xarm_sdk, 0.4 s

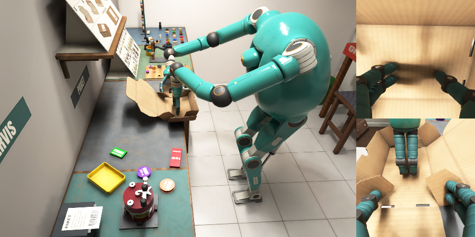R 536 -102 50, -5 80 -59, 100 9 4, 108, tips 0 -67 146, 12 58 147, -12 58 147. L 513 18 19, 0 -1 -100, -5 100 -1, 64, tips 0 41 145, 12 -39 146, -12 -39 146. Base. Camera 550 1109 838, -3 -77 -63, -100 4 0
right.set_servo_cartesian([536.5, -101.6, 50.3, 176.2, -53.5, 98.0])
right.set_gripper_position(729)
right.move_thumb(0.0, -67.1, 145.5)
right.move_index(11.5, 57.9, 147.1)
right.move_middle(-11.5, 58.4, 147.1)
left.set_servo_cartesian([513.0, 18.3, 18.6, -179.6, -0.1, -176.9])
left.set_gripper_position(429)
left.move_thumb(0.0, 41.5, 144.9)
left.move_index(11.5, -39.1, 145.8)
left.move_middle(-11.5, -39.3, 145.8)
base.move(0.0, 0.0, 0.0)

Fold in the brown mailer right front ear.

right.set_servo_cartesian([527.7, -65.2, 49.8, 175.7, -53.9, 98.2])
right.set_gripper_position(739)
right.move_thumb(0.0, -65.8, 145.7)
right.move_index(11.5, 62.3, 147.0)
right.move_middle(-11.5, 61.7, 146.7)
left.set_servo_cartesian([511.5, 19.0, 11.8, -179.7, -0.4, -176.9])
left.set_gripper_position(460)
left.move_thumb(0.0, 43.5, 145.3)
left.move_index(11.5, -42.1, 146.3)
left.move_middle(-11.5, -41.2, 146.9)
base.move(0.1, 0.0, 0.0)
